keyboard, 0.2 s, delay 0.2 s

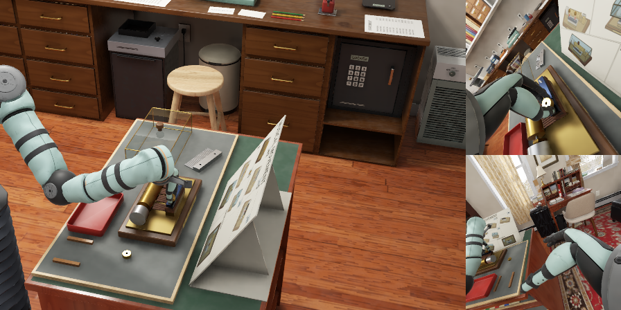R -530 881 825, 49 41 76, 81 11 -58, 81, tips 13 -10 103, 18 89 104, 3 90 105. L -127 994 1191, 0 100 0, -12 0 -99, 15, tips 13 -25 105, 17 -53 105, 4 -52 105. Base. Camera 1894, 2 58 81, 100 -4 0

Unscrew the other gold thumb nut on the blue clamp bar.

L> e3 x13 thumb -1 15 4 index -1 -9 3 middle 0 -6 1
